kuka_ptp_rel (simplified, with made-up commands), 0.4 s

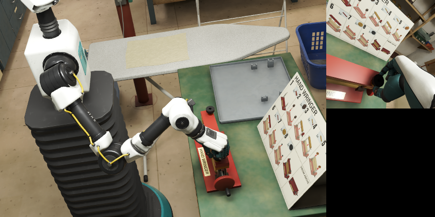R joints 23 28 107 19 -93 17, 512 -381 179, -1 0 -100, 98 -22 0, 17, tips 15 25 124, 15 69 125, 6 45 75, -10 41 66, -21 40 60. Torso joints 445. Base. Camera 405 -1348 1291, -4 75 -66, 99 -7 -14

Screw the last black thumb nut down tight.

GRIP(23.0)
SET_thumb({thumb_x -12.0, thumb_y -2.0, thumb_z 0.1})
SET_index({index_x 11.1, index_y 2.3, index_z 0.0})
